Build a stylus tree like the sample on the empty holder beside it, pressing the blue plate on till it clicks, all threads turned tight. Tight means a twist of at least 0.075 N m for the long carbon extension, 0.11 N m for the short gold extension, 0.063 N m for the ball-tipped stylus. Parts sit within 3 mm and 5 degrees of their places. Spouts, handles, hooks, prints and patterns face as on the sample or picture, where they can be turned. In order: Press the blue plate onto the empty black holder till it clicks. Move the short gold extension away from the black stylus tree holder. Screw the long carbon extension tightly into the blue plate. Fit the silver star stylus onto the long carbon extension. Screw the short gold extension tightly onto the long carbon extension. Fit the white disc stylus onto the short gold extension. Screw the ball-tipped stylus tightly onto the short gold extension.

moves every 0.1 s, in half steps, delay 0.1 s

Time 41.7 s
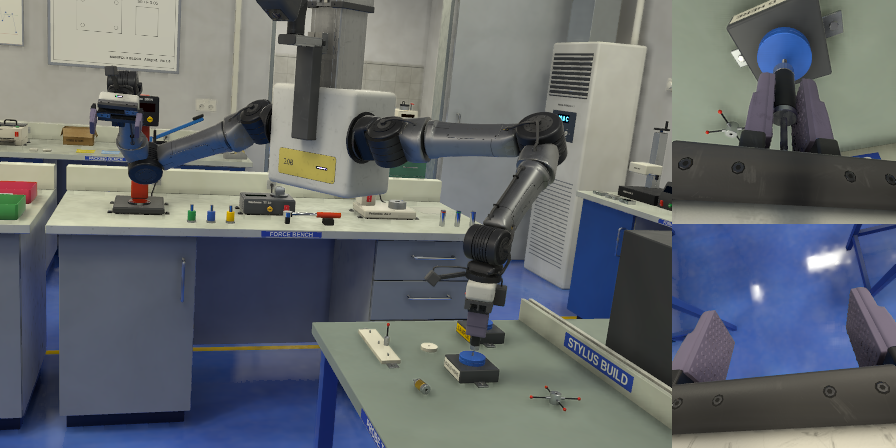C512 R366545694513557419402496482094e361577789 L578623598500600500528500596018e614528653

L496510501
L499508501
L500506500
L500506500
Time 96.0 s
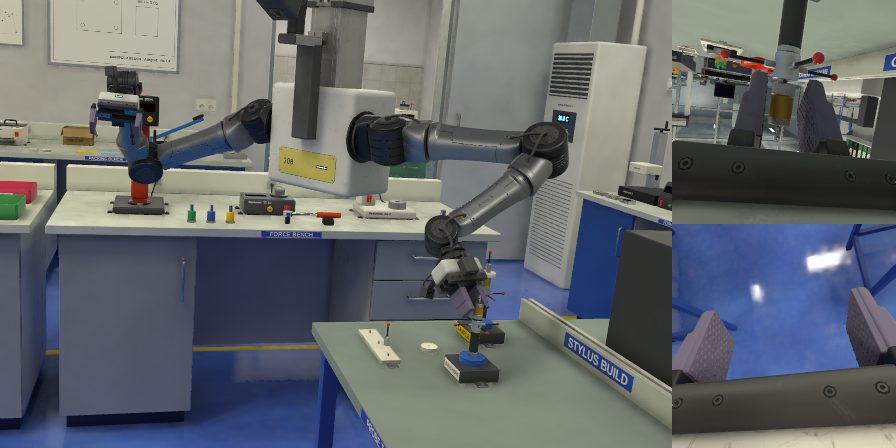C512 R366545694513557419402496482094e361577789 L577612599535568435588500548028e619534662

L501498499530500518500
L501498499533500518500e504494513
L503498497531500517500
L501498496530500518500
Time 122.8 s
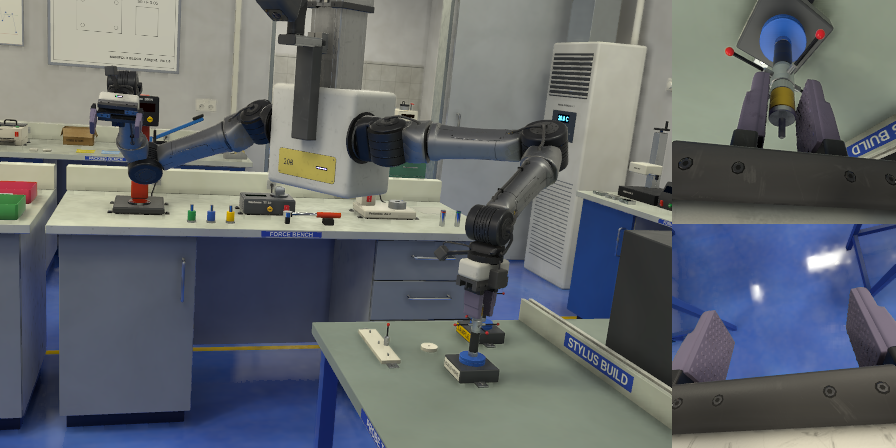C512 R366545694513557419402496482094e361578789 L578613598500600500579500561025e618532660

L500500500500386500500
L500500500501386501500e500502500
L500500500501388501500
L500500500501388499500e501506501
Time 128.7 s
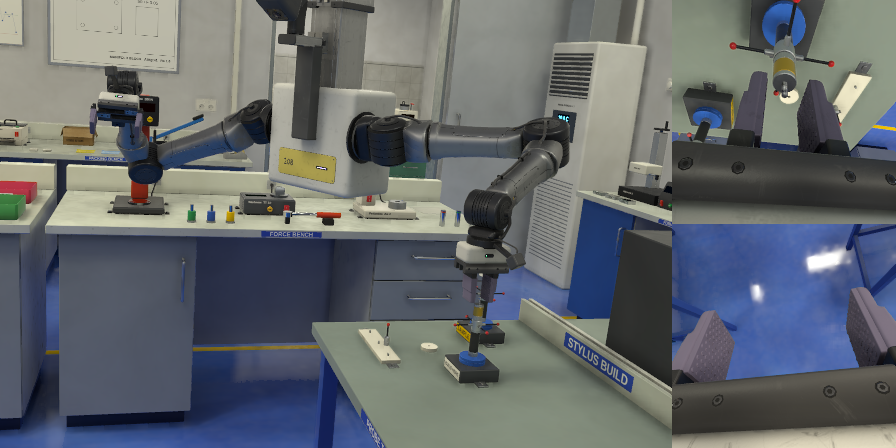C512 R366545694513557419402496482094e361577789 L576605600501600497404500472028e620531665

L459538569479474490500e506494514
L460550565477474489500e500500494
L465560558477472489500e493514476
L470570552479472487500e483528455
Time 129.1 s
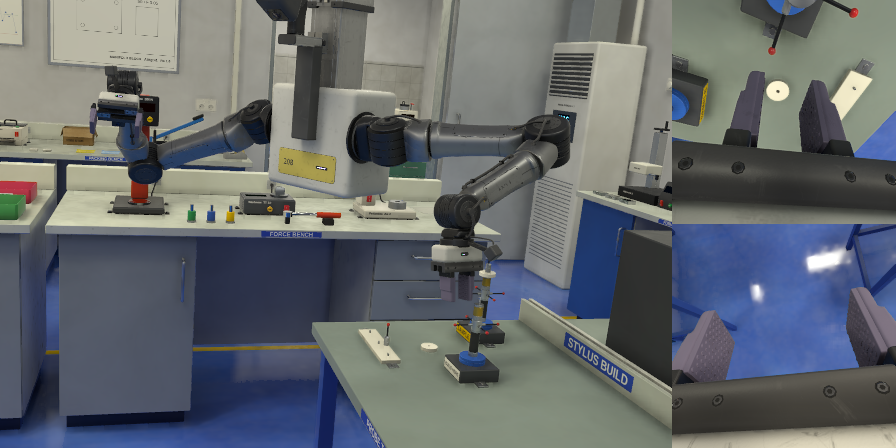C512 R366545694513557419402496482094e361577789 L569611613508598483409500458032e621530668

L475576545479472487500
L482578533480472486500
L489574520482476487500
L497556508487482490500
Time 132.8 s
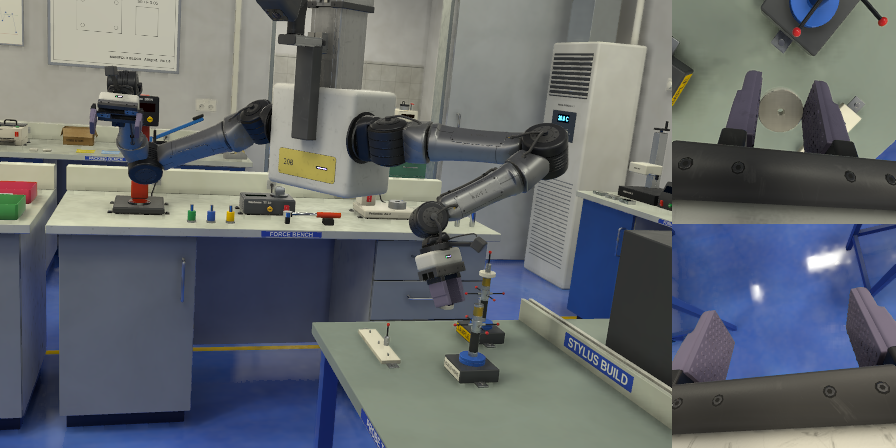C512 R366545694513557419402496482094e361578789 L568613616531589467427500431036e619535662

L540434432e510490524
L541444431e504498513
L540458435e501500504
L534478443
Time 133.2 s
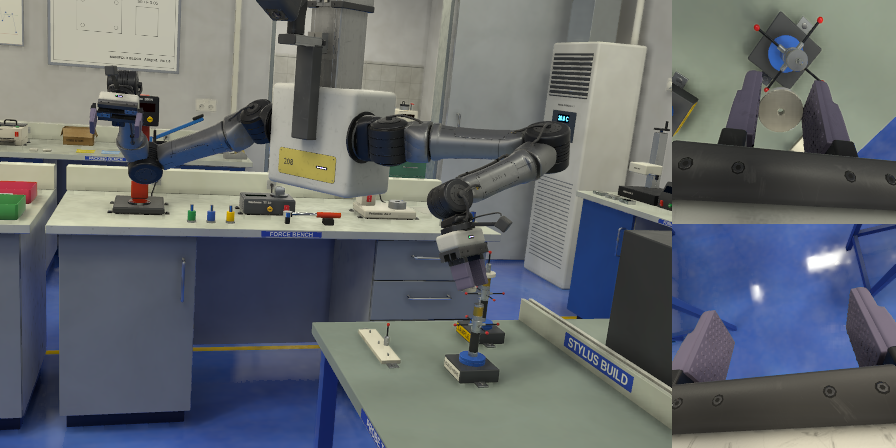C512 R366545694513557419402496482094e361577789 L576599602531589467427500431036e621533667

L523494460
L513508479
hold
L501504499
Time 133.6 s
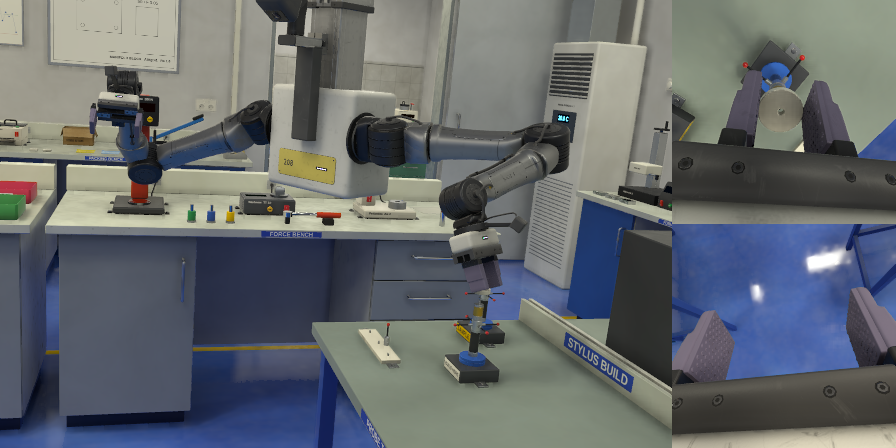C512 R366545694513557419402496482094e361578788 L580599595531589467427500431036e621533666

hold
hold
hold
L499504501
L499508501
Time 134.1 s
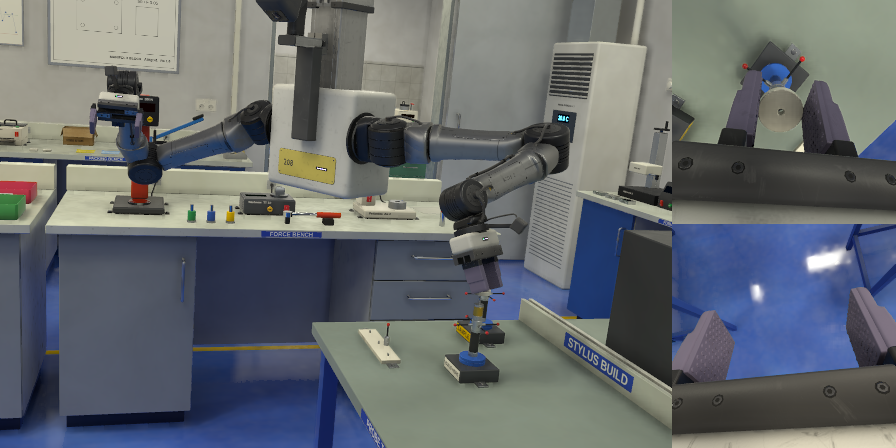C512 R366545694513557419402496482094e361578788 L580599595531589467427500431036e621533666

L499510499
L499508499
L500508500
L500508500
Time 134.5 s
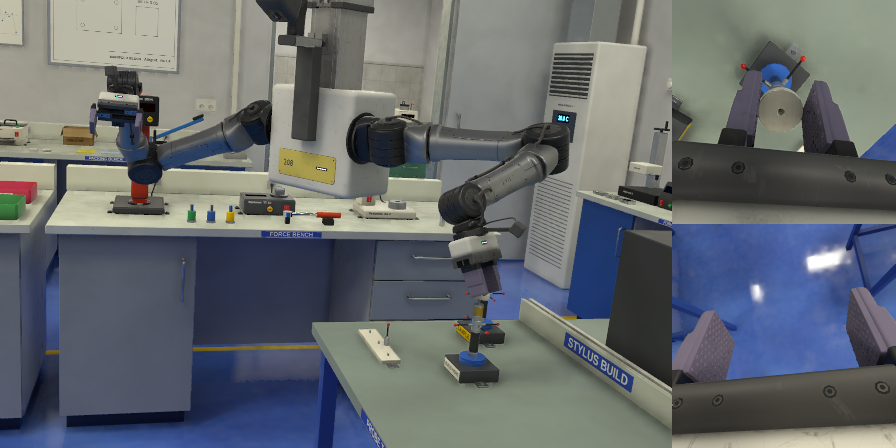C512 R366545694513557419402496482094e361578788 L580601595531589467427500431036e620533665

L500510500
L500510500
L500508500
L500508500
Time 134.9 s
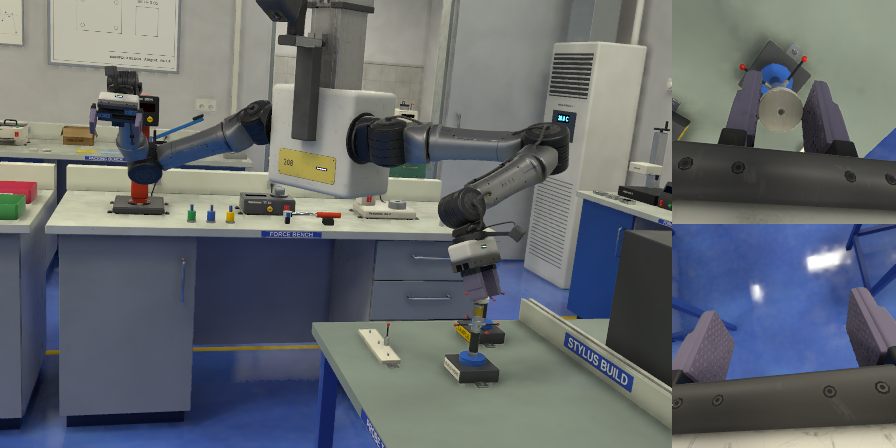C512 R366545694513557419402496482094e361578788 L580603595531589467427500431036e620533665

L500510500
L500510500500500500515
hold
hold
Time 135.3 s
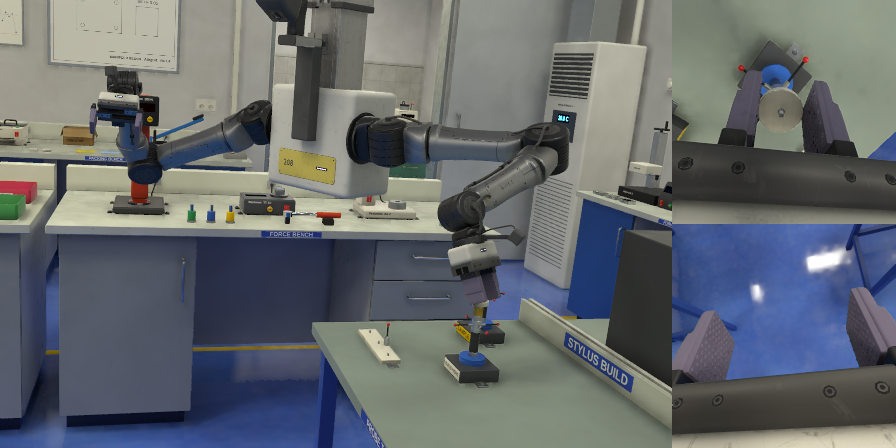C512 R366545694513557419402496482094e361578788 L580605595531589467427500431036e620533664

hold
hold
hold
hold
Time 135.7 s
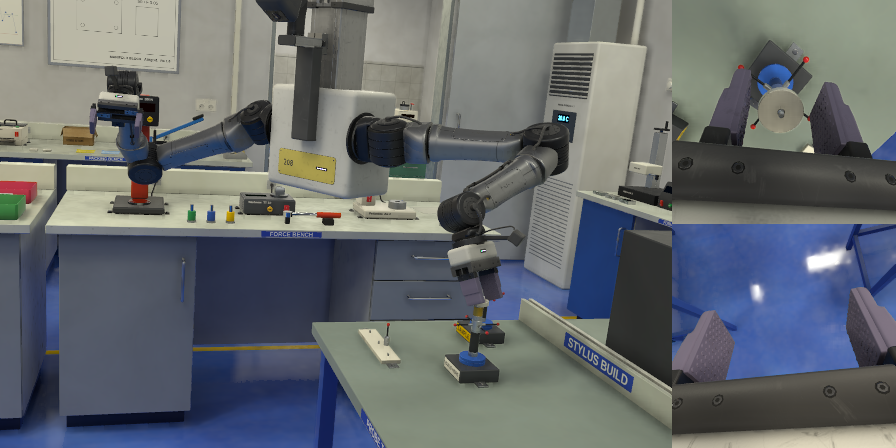C512 R366545694513557419402496482094e361578788 L580605595531589467427500431051e620533664

hold
L500492500
L497484503500498500500
L484478513503492503500
L467480521507484507478
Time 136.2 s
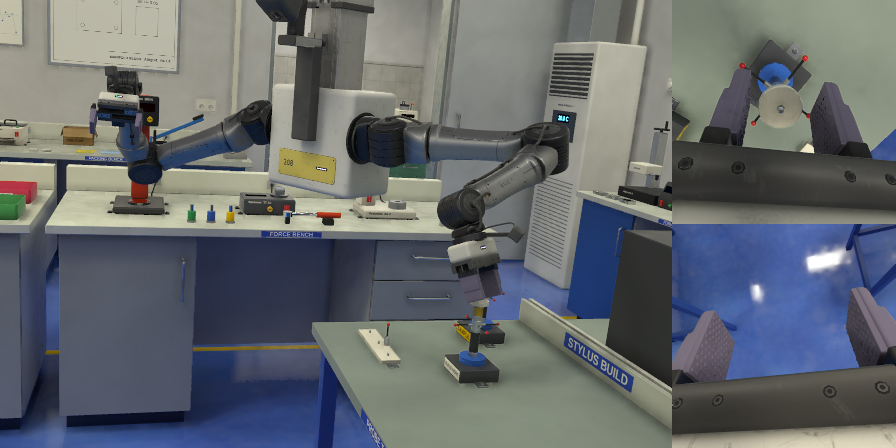C512 R366545694513557419402496482094e361578788 L580603596531589468428500431051e620533664

L446490534510476513500e493514482
L431504544511470514500e486520469
L424516548511468514500
L425522550511468514500
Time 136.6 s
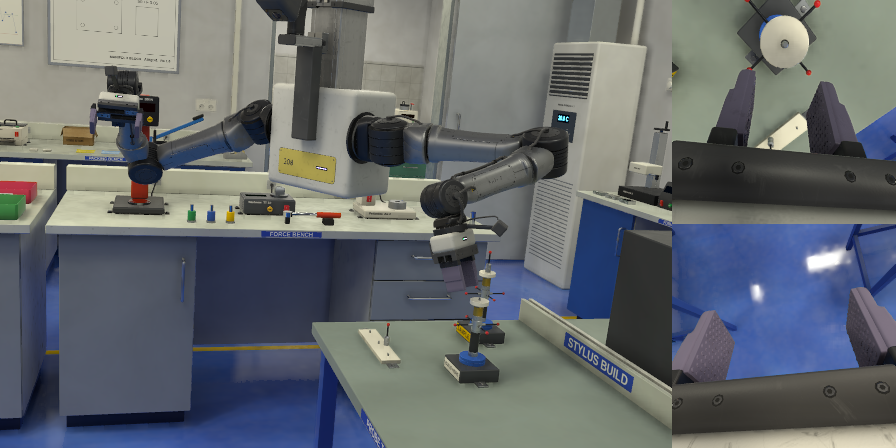C512 R366545694513557419402496482094e361578788 L568602604528594480442500418040e618535661

L426526548508470517500
L426532545508470517500
L428538544508468520500
L431544541507468518500
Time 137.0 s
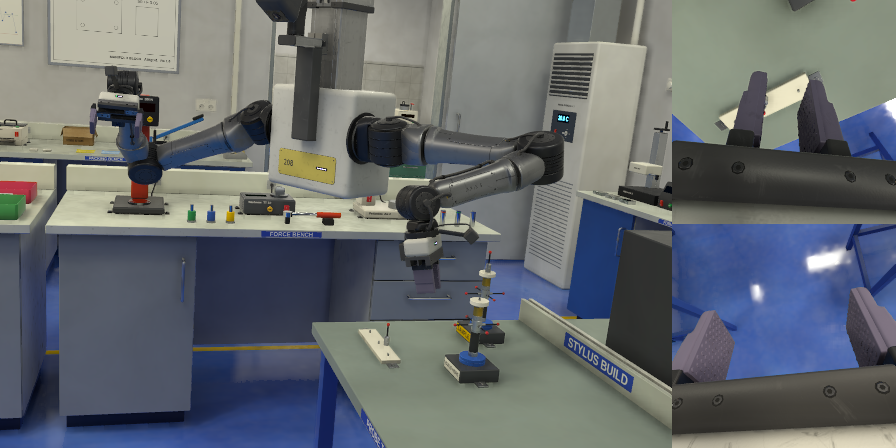C512 R366545694513557419402496482094e361578788 L552608614520598491462500408029e614538652

L438550540506468520500
L441556537504468518500
L452562528504470518500
L463566520503474517500
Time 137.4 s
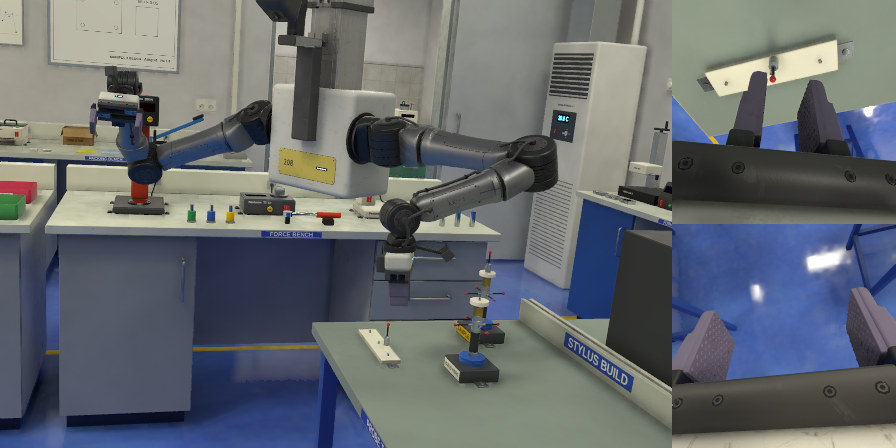C512 R366545694513557419402496482094e361578788 L541617621510600498482500402029e609540645

L480550511501480513500
L492530506500488508500
L499514501
hold
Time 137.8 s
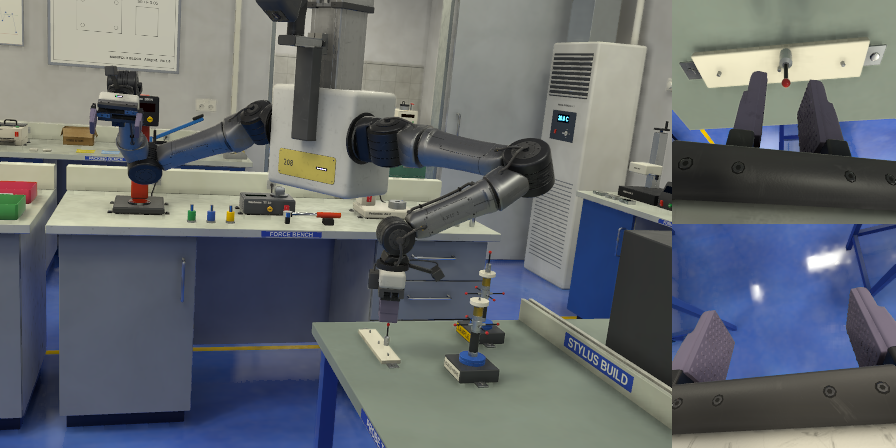C512 R366545694513557419402496482094e361578788 L536628624500600500497500400029e605542641

hold
hold
L503506497
L506516497
L504540499
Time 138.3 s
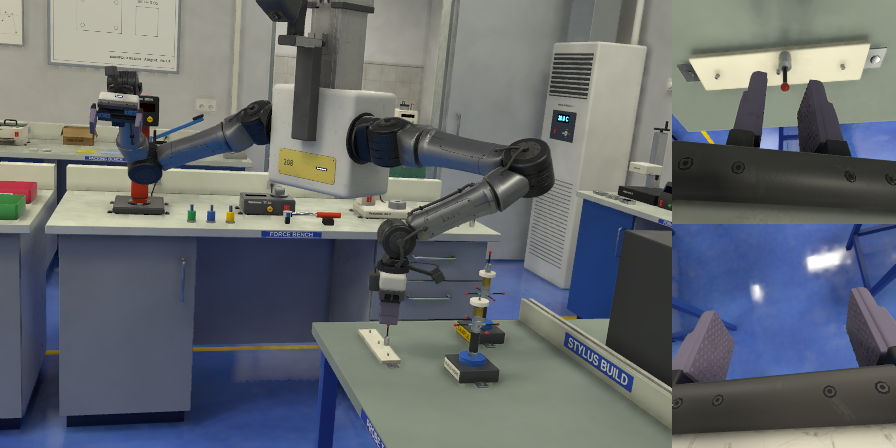C512 R366545694513557419402496482094e361578788 L536629624500600500497500400029e605542640

L501558499499498499500
L500552500
L500532500500500500500
L500514500
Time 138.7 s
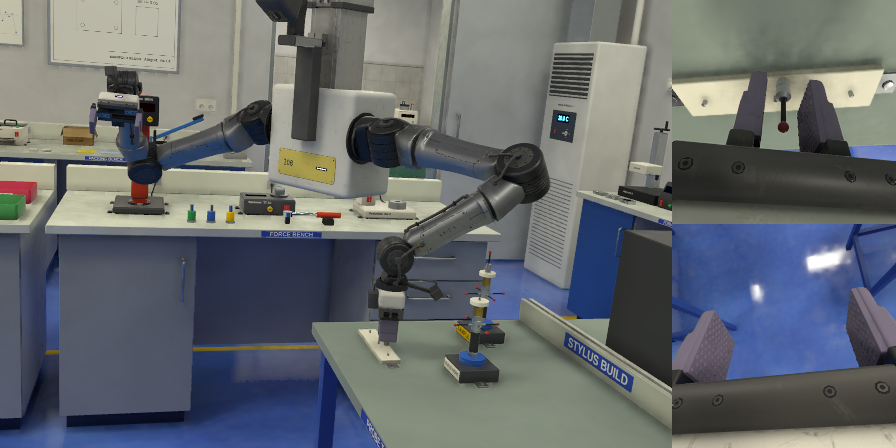C512 R366545694513557419402496482094e361578788 L536638624500600500498500400029e602545637

hold
L500500500
L500500500500500500472
hold
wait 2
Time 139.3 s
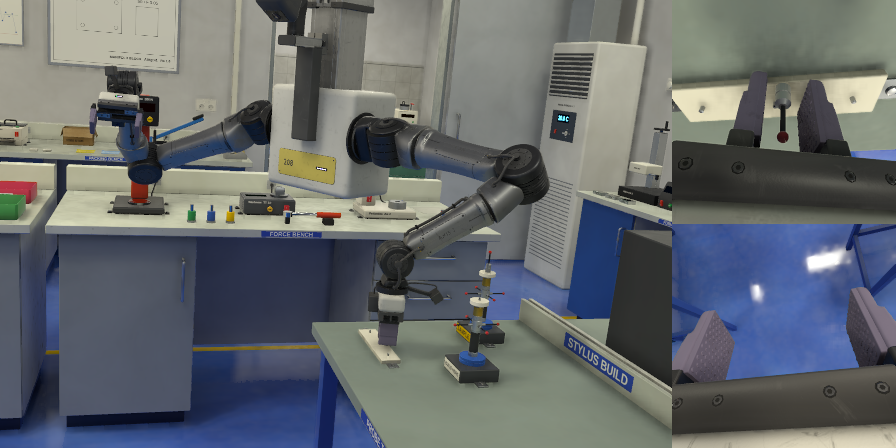C512 R366545694513557419402496482094e361578788 L536640624500600500498500400029e601546636

hold
hold
hold
hold
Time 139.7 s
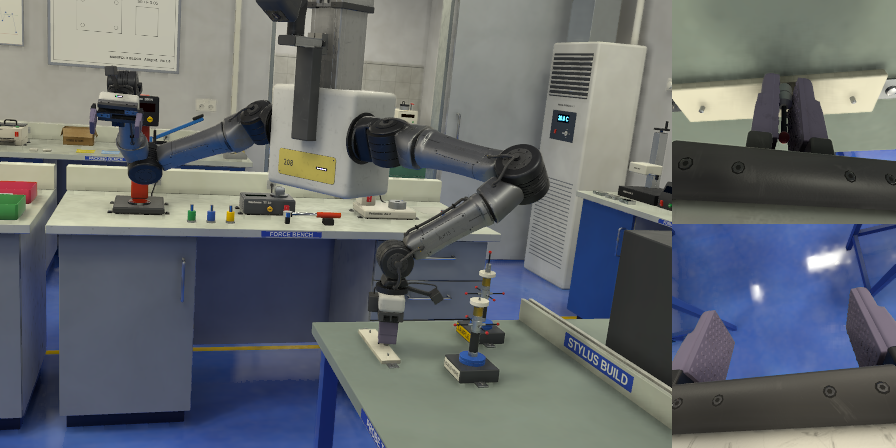C512 R366545694513557419402496482094e361578788 L536640624500600500498500400011e601546636

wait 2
L500492500
L500482500500498500500
L501466499500486500500
L506452497500474500500
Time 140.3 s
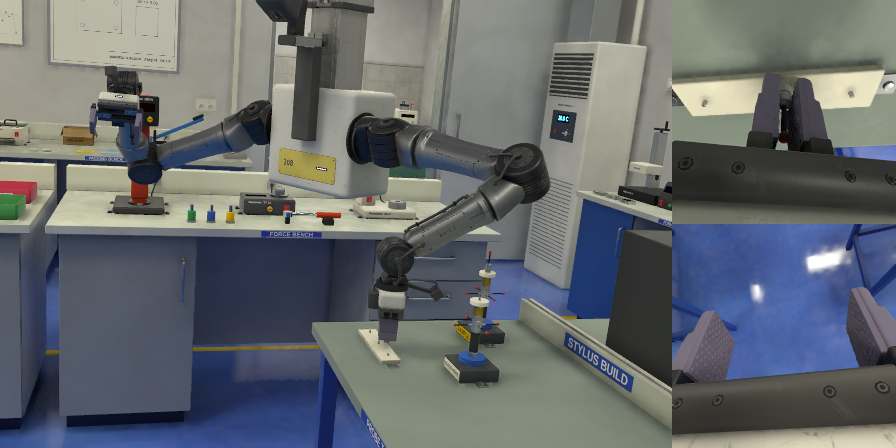C512 R366545694513557419402496482094e361578788 L536638624500600500499500400011e601545637

L510444493500466500500
L516444490500462500500
Re501500499 L520446489500462500500e528490537
L524448487500462500500
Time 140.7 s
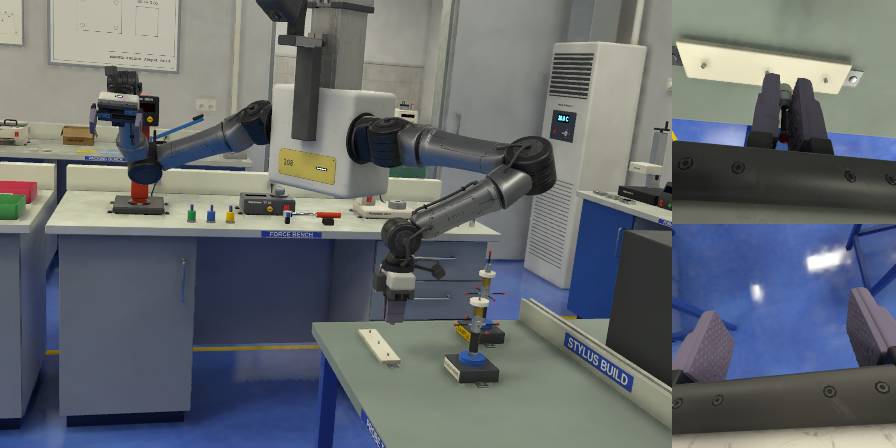C512 R366545694513557419402496482094e361578788 L539626622500600500524500403011e606541642

L527452484500462500500
L533454482500462500500
L534456477500462500500
L537460477500462500500
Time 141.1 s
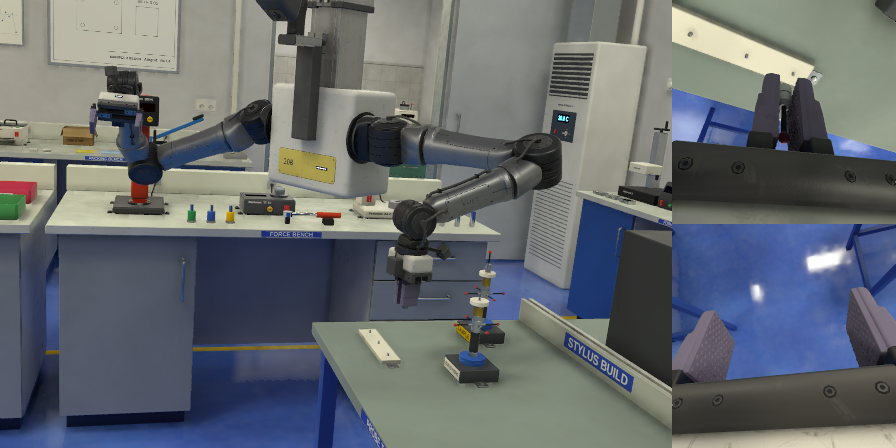C512 R366545694513557419402496482094e361578788 L545616619500600500550500413011e613539650

L538462476500462500500
L538464476500462500500
L541466476500460500500e516502530
L544468473500460500500
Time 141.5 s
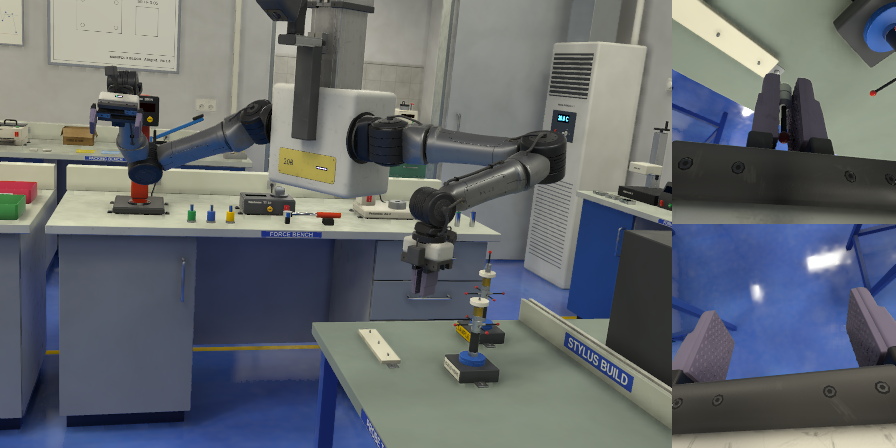C512 R366545694513557419402496482094e361578788 L553608613500600500572500431011e617537657

L544470473500462500500
L545472475500462500500
L545474472499462499500
L548478472499462499500
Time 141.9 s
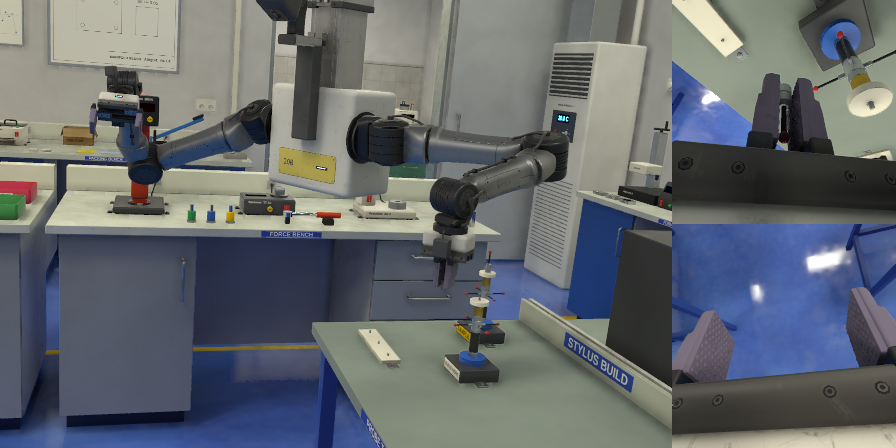C512 R366545694513557419402496482094e361578788 L562602608500600500589500454011e619537663

L547480470500462500500e504504510
L548484472500462500500e503508508
L548490472500464500500
L545498475500466500500
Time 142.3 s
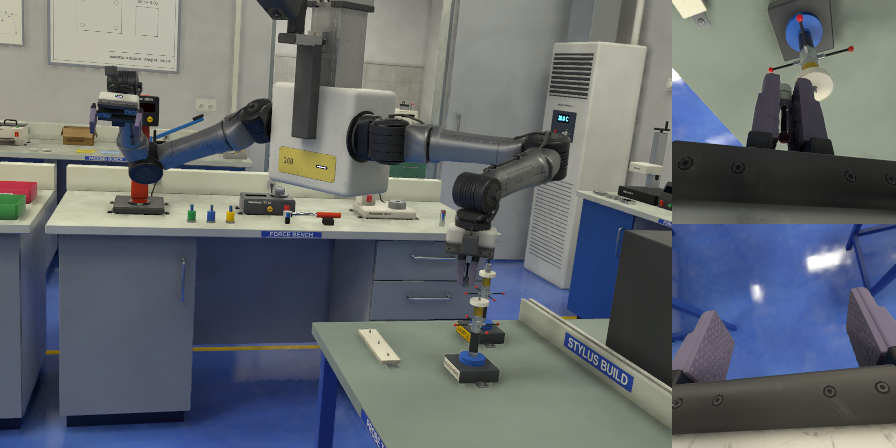C512 R366545694513557419402496482094e361577789 L572598601500600500598500481011e621538665

L533504482500474500500
L516508490500484500500
L504508496499492499500
hold
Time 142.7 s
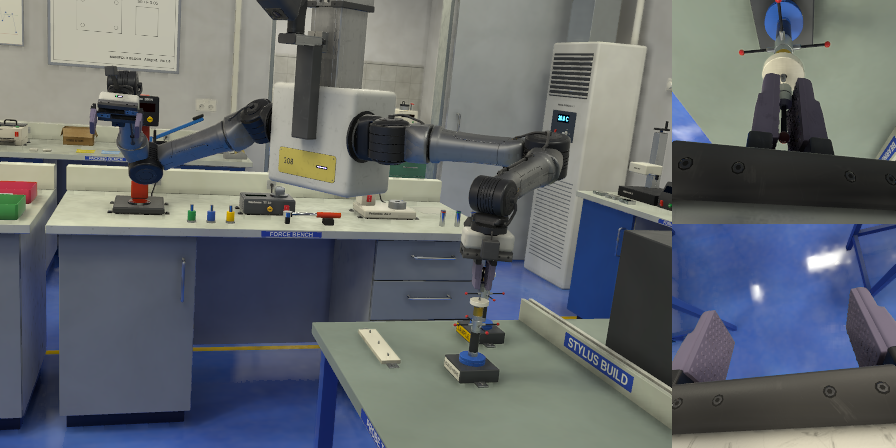C512 R366545694513557419402496482094e361577789 L578599598500600500600500497011e621538666

L500500500
hold
L500500500
L500506500503500500500
L500510500
